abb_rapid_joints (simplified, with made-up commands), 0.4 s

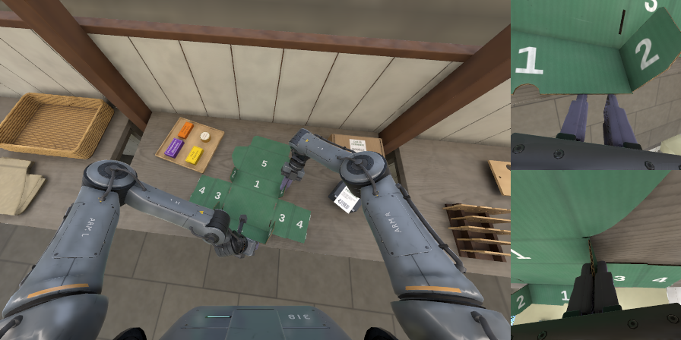R joints 71 8 -130 41 -63 56 -39, 437 -137 41, -58 34 -75, -31 -93 -18, 7. L joints 69 23 -127 123 -34 -37 -30, 186 11 67, -4 -36 -93, -33 -88 35, 24. Torso joints 773. Base. Head 0 69. Camera 216 0 840, 36 0 -93, 0 -100 0
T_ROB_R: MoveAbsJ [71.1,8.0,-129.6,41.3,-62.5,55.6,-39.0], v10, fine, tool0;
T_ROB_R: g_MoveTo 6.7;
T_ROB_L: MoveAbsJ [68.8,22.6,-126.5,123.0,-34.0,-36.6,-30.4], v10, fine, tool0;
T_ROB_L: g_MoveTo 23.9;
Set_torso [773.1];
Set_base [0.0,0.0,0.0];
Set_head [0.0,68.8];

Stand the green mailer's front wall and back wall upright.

T_ROB_R: MoveAbsJ [69.9,26.4,-107.9,72.0,-61.9,20.0,-32.5], v400, fine, tool0;
T_ROB_R: g_MoveTo 0.1;
T_ROB_L: MoveAbsJ [68.1,29.9,-126.3,119.2,-21.1,-23.7,-44.6], v80, fine, tool0;
T_ROB_L: g_MoveTo 7.4;
Set_base [-0.2,0.0,0.0];
